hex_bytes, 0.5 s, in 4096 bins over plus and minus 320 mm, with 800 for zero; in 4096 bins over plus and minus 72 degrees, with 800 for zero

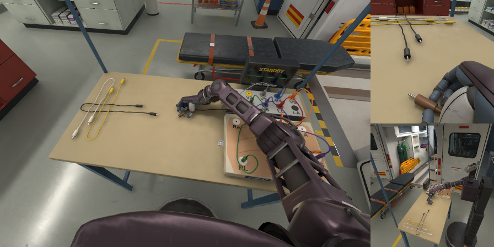R -16 535 390, -39 81 -43, -74 0 67, 5, tips 15 25 90, 15 48 92, 5 37 62, -8 34 55, -18 33 50. Base. Head 8 57. Camera 1384, 0 84 54, 100 0 0

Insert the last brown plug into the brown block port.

87B7EC70880C7977E4FFF80984C7DF8117B87DA8027FE7E38008007E58068037ED800800800800800
